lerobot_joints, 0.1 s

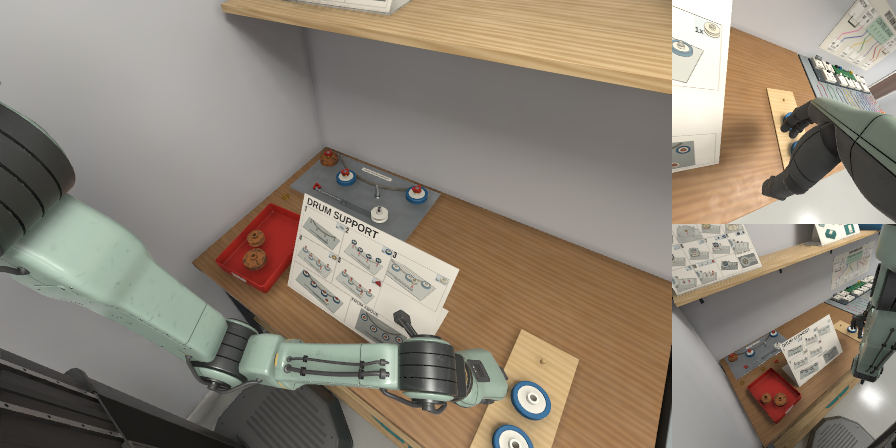R joints 63 8 106 12 -86 -22, 358 -414 155, -10 9 -99, 78 -62 -13, 88, tips 20 3 149, 31 109 150, 8 109 150, -13 49 79. Torso joints 821. Base. Camera 123 -403 855, 45 47 -76, 62 -77 -10
{"j1.pos": 62.8, "j2.pos": 7.7, "j3.pos": 105.8, "j4.pos": 12.2, "j5.pos": -86.4, "j6.pos": -22.0, "grip.pos": 76, "thumb_x.pos": 19.7, "thumb_y.pos": 2.7, "thumb_z.pos": 149.0, "index_x.pos": 30.9, "index_y.pos": 109.5, "index_z.pos": 150.0, "middle_x.pos": 8.2, "middle_y.pos": 109.5, "middle_z.pos": 150.1, "ring_x.pos": -13.3, "ring_y.pos": 48.6, "ring_z.pos": 79.4, "t1.pos": 820.8, "forward.pos": 0.0, "left.pos": 0.0, "turn_left.pos": 0.0}

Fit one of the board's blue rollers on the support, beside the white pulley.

{"j1.pos": 65.7, "j2.pos": 10.9, "j3.pos": 97.8, "j4.pos": 13.9, "j5.pos": -78.9, "j6.pos": -24.8, "grip.pos": 76, "thumb_x.pos": 19.8, "thumb_y.pos": 2.8, "thumb_z.pos": 149.0, "index_x.pos": 30.9, "index_y.pos": 109.7, "index_z.pos": 149.9, "middle_x.pos": 8.2, "middle_y.pos": 109.6, "middle_z.pos": 150.1, "ring_x.pos": -13.3, "ring_y.pos": 48.8, "ring_z.pos": 78.8, "t1.pos": 820.9, "forward.pos": 0.0, "left.pos": 0.0, "turn_left.pos": 0.0}
